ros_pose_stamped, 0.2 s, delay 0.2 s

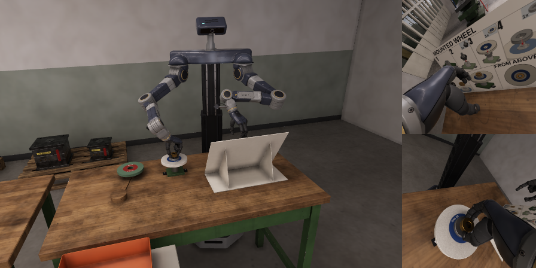R 481 -215 123, 0 0 -100, -76 65 0, 31, tips 14 24 124, 23 71 125, 6 70 125, -10 40 63, -21 39 56. L 404 151 201, 0 0 -100, -76 -65 0, 66, tips 15 -6 124, 24 -87 125, 6 -87 125, -9 -40 66, -21 -39 59. Base. Camera 1797 12 782, -92 -5 -38, -4 100 -3
right_pose: {position: {x: 0.4811, y: -0.2153, z: 0.1225}, orientation: {x: 0.418, y: -0.908, z: 0.002, w: 0.001}}
right_gripper: {position: 0.0314}
right_thumb: {thumb_x: 0.0139, thumb_y: 0.0239, thumb_z: 0.1238}
right_index: {index_x: 0.0234, index_y: 0.0705, index_z: 0.1247}
right_middle: {middle_x: 0.0059, middle_y: 0.0701, middle_z: 0.1249}
right_ring: {ring_x: -0.0097, ring_y: 0.0400, ring_z: 0.0627}
right_little: {little_x: -0.0209, little_y: 0.0392, little_z: 0.0562}
left_pose: {position: {x: 0.4038, y: 0.1513, z: 0.2015}, orientation: {x: -0.908, y: 0.420, z: 0.001, w: 0.001}}
left_gripper: {position: 0.0656}
left_thumb: {thumb_x: 0.0146, thumb_y: -0.0065, thumb_z: 0.1244}
left_index: {index_x: 0.0236, index_y: -0.0873, index_z: 0.1252}
left_middle: {middle_x: 0.0062, middle_y: -0.0869, middle_z: 0.1253}
left_ring: {ring_x: -0.0094, ring_y: -0.0400, ring_z: 0.0657}
left_little: {little_x: -0.0212, little_y: -0.0389, little_z: 0.0592}
base: {forward: 0.0000, left: 0.0000, turn_left: 0.000}

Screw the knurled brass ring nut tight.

right_pose: {position: {x: 0.4804, y: -0.2155, z: 0.1220}, orientation: {x: 0.000, y: -1.000, z: 0.002, w: -0.003}}
right_gripper: {position: 0.0162}
right_thumb: {thumb_x: 0.0173, thumb_y: 0.0437, thumb_z: 0.1188}
right_index: {index_x: 0.0225, index_y: 0.0606, index_z: 0.1226}
right_middle: {middle_x: 0.0058, middle_y: 0.0606, middle_z: 0.1223}
right_ring: {ring_x: -0.0096, ring_y: 0.0399, ring_z: 0.0588}
right_little: {little_x: -0.0207, little_y: 0.0394, little_z: 0.0533}
left_pose: {position: {x: 0.4035, y: 0.1511, z: 0.2016}, orientation: {x: -0.908, y: 0.419, z: 0.001, w: 0.001}}
left_gripper: {position: 0.0659}
left_thumb: {thumb_x: 0.0147, thumb_y: -0.0063, thumb_z: 0.1244}
left_index: {index_x: 0.0236, index_y: -0.0875, index_z: 0.1252}
left_middle: {middle_x: 0.0062, middle_y: -0.0871, middle_z: 0.1253}
left_ring: {ring_x: -0.0094, ring_y: -0.0402, ring_z: 0.0658}
left_little: {little_x: -0.0208, little_y: -0.0389, little_z: 0.0586}
base: {forward: -0.0001, left: 0.0001, turn_left: 0.000}
